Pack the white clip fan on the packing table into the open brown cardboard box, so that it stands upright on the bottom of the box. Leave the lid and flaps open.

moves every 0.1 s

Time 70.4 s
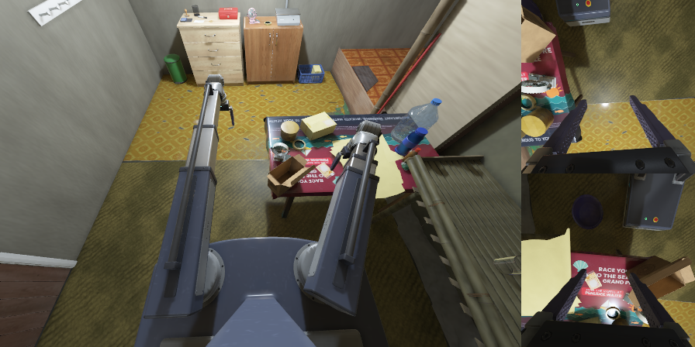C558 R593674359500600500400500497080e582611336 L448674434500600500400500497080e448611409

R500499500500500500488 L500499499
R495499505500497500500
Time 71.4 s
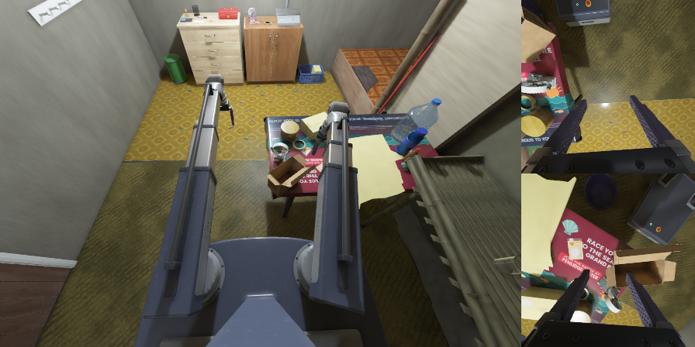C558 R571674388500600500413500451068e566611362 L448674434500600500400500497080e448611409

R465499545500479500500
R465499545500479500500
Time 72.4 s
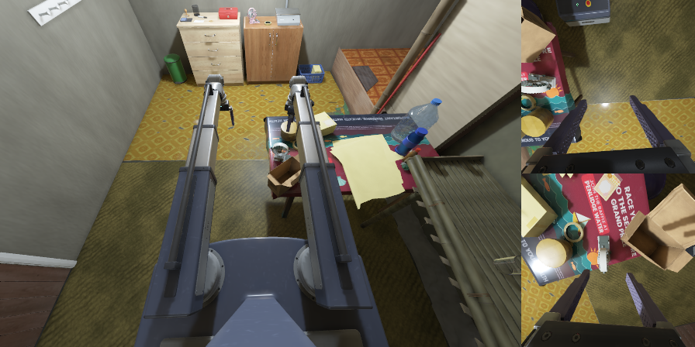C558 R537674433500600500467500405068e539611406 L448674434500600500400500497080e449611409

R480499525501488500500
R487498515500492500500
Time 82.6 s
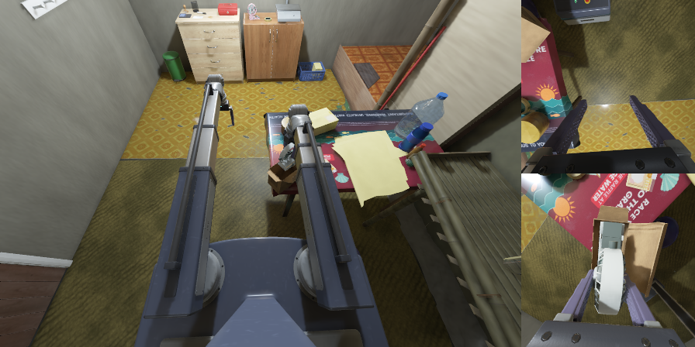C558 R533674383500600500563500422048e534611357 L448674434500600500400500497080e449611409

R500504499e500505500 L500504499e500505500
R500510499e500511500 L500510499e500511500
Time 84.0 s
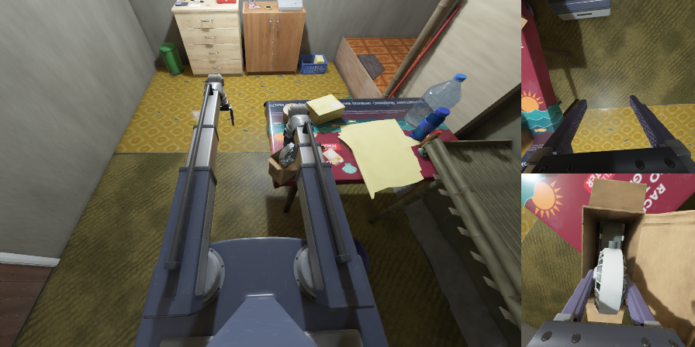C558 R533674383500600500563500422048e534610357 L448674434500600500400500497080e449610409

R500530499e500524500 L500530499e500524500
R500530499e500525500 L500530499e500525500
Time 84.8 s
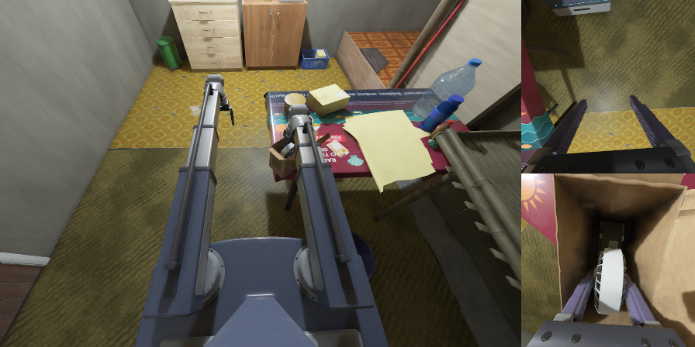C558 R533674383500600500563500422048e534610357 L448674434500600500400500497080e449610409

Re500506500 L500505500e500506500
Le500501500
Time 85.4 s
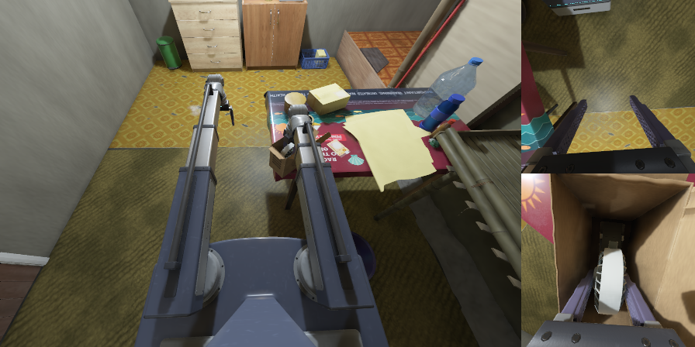C558 R533674383500600500563500422048e534611358 L448674434500600500400500497080e449611409

hold
hold
L500499500
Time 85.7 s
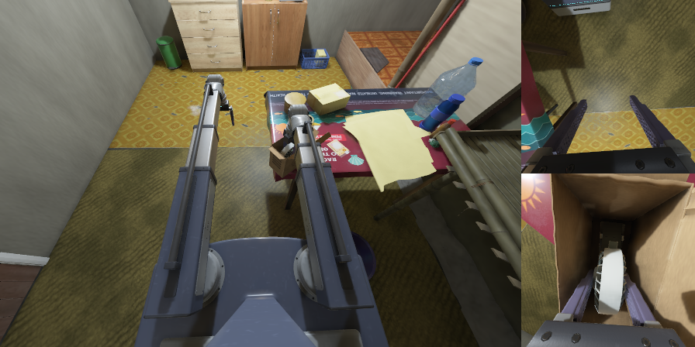C558 R533674383500600500563500422048e534611358 L448674434500600500400500497080e449611409

R500499499500500500510
hold
hold
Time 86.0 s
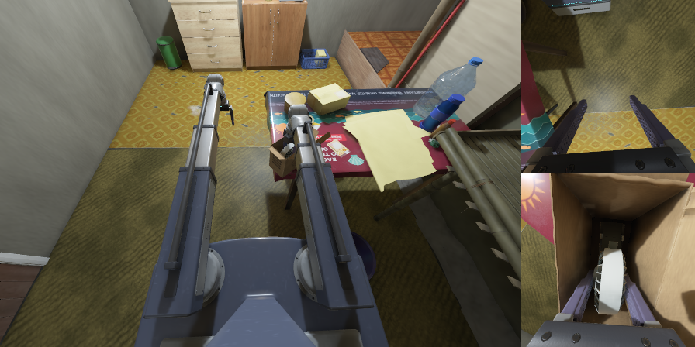C558 R533674383500600500563500422048e534611357 L448674434500600500400500497080e449611409

hold
hold
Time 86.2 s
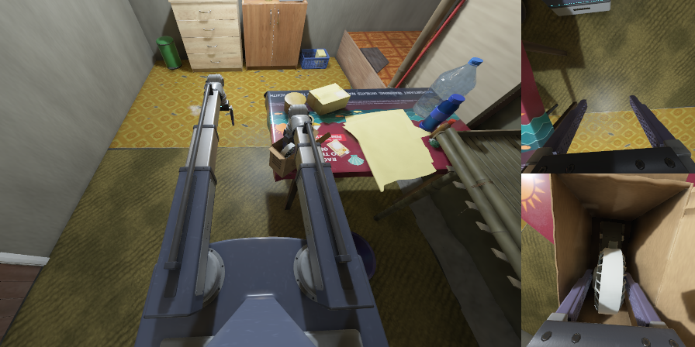C558 R533674383500600500563500422058e534611358 L448674434500600500400500497080e449611409

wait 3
L500499499
R500495499e500496500 L500495499e500496500
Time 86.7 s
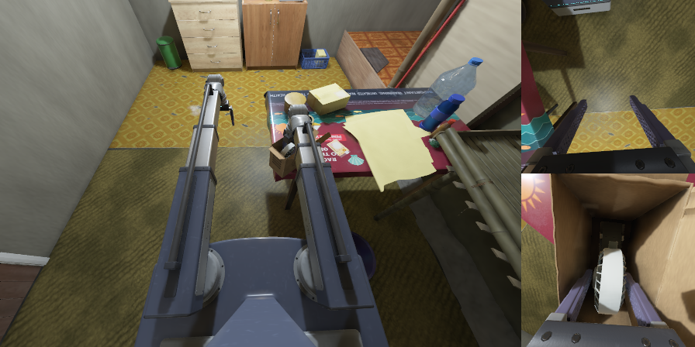C558 R533674383500600500563500422058e534611357 L448674434500600500400500497080e449611409

R500489499e500490500 L500489499e500490500
R500482500e500483500 L500482500e500483500
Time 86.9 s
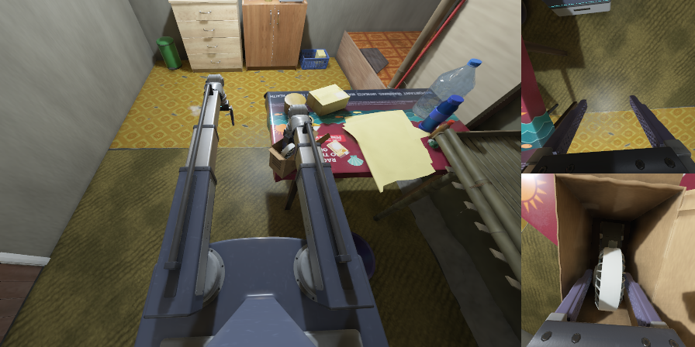C558 R533674383500600500563500422058e534612357 L448674434500600500400500497080e449612409

R500476500e500479500 L500476500e500479500
R500471500e500476500 L500470500e500476500
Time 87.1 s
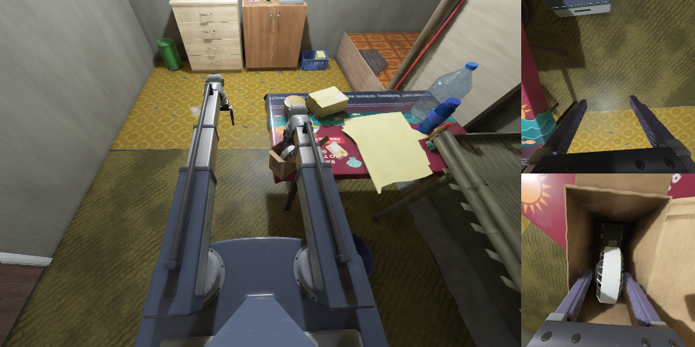C558 R533674383500600500563500422058e534612358 L448674434500600500400500497080e449612409

R500467499e500475499 L500467499e500475500
R500467499e500476499 L500467499e500476500
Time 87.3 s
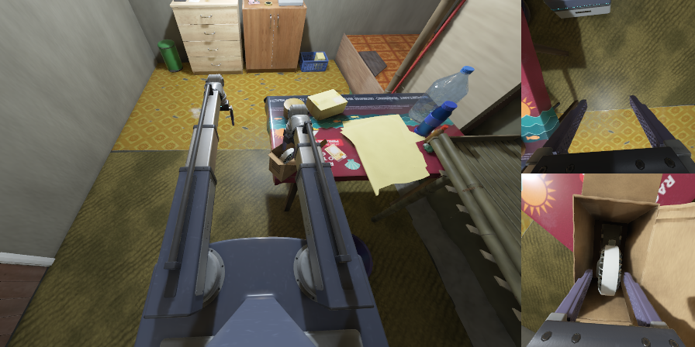C558 R533674383500600500563500422058e534612358 L448674434500600500400500497080e449612409

R500469499e500476499 L500468499e500476500
R500468500e500476500 L500467500e500476500
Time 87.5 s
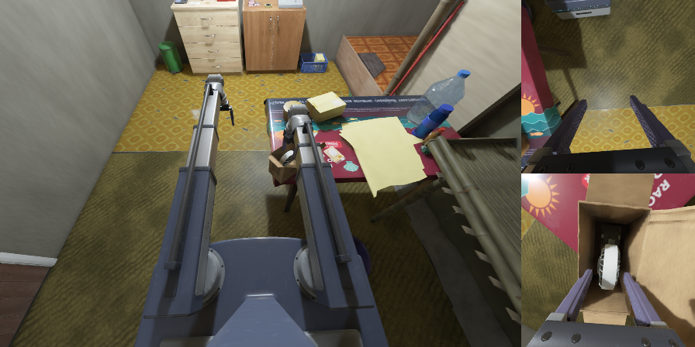C558 R533674383500600500563500422058e534612357 L448674434500600500400500497080e449612409

R500468500e500476500 L500468500e500476500
R500468500e500476500 L500468500e500476500
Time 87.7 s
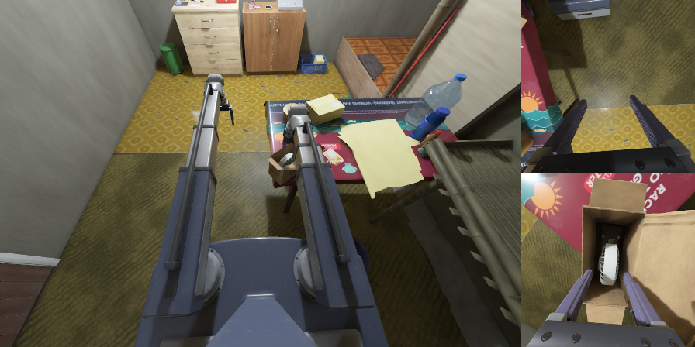C558 R533674383500600500563500422058e534612358 L448674434500600500400500497080e449612409

R500468499e500476499 L500468499e500476500
R500468499e500476499 L500468499e500476499
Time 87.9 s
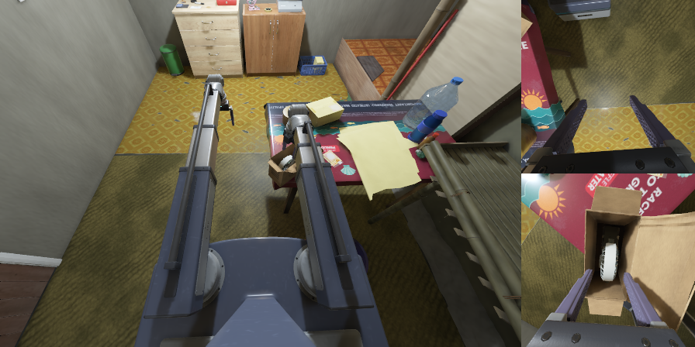C558 R533674383500600500563500422058e534612358 L448674434500600500400500497080e449612409

R500468499e500476499 L500468499e500476500
R500468499e500476500 L500468500e500476500
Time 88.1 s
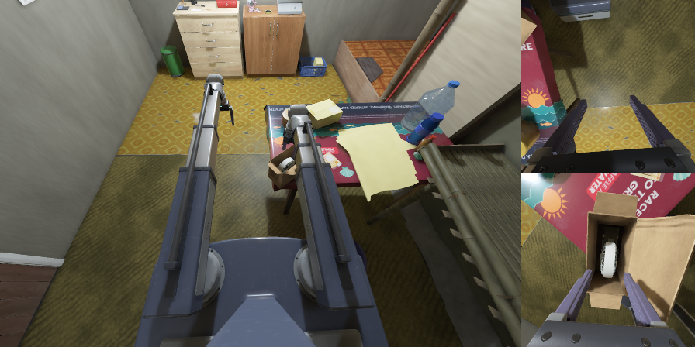C558 R533674383500600500563500422058e534612357 L448674434500600500400500497080e449612409

R500468499e500476500 L500468500e500476500
R500469500e500476500 L500469499e500476500
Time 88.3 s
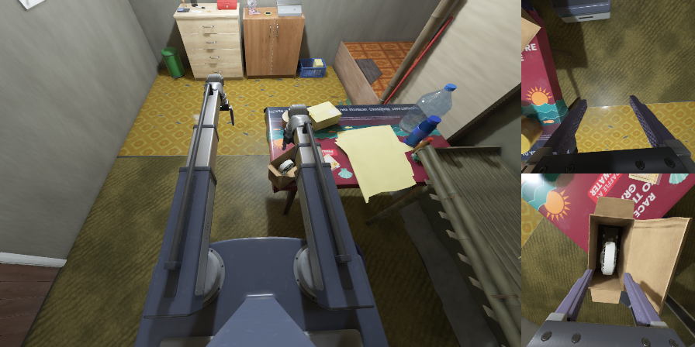C558 R533674383500600500563500422058e534612357 L448674434500600500400500497080e449612409

R500473500e500476500 L500472499e500476499
R500479500e500480500 L500479499e500480500
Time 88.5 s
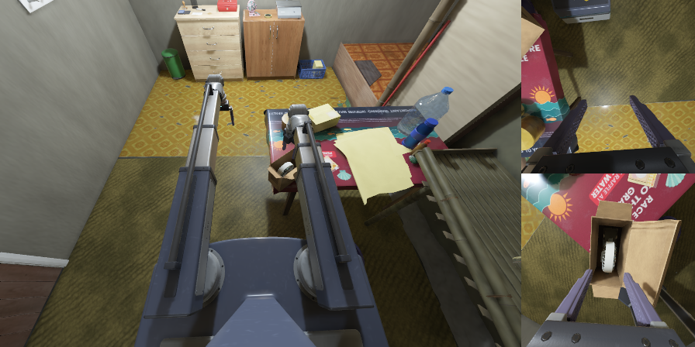C558 R533674383500600500563500422058e534612358 L448674434500600500400500497080e449612409

R500488499e500489499 L500487500e500489500
hold
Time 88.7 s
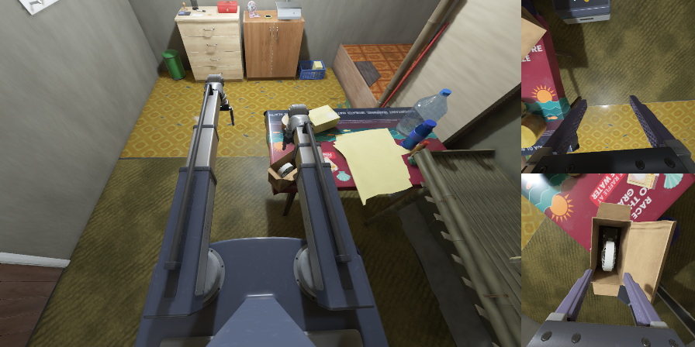C558 R533674383500600500563500422058e534611358 L448674434500600500400500497080e449611409

hold
hold
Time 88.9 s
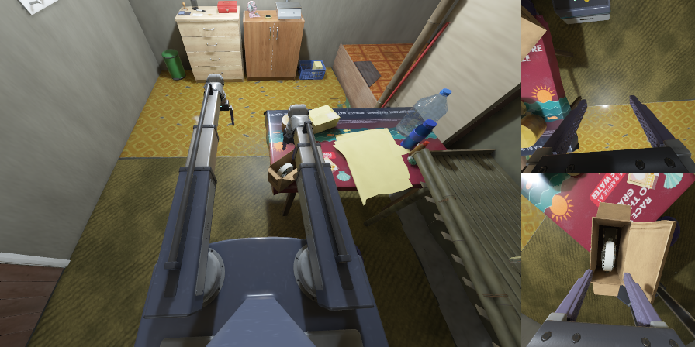C558 R533674383500600500563500422058e534611357 L448674434500600500400500497080e449611409

L500499499
hold
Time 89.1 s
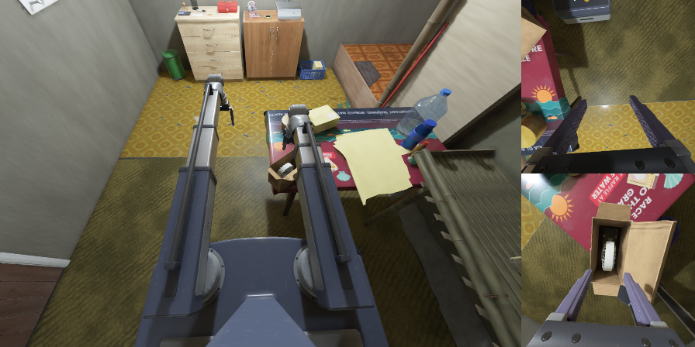C558 R533674383500600500563500422058e534611357 L448674434500600500400500497080e449611409

hold
hold
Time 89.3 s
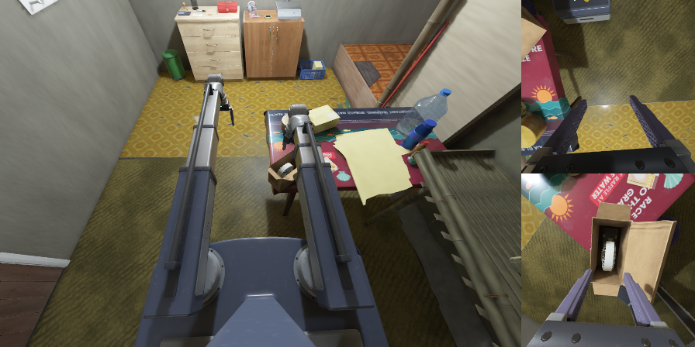C558 R533674383500600500563500422058e534611357 L448674434500600500400500497080e448611409

hold
hold
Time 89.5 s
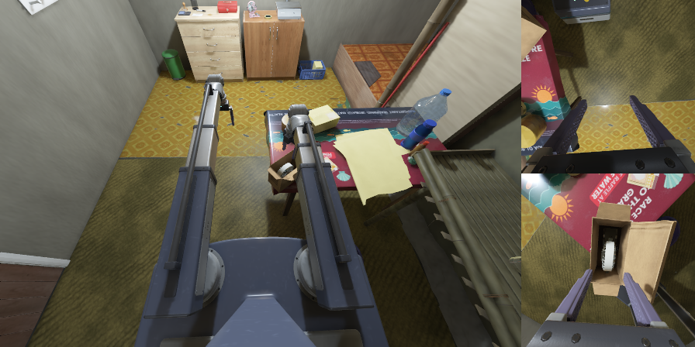C558 R533674383500600500563500422058e534611357 L448674434500600500400500497080e448611409

done
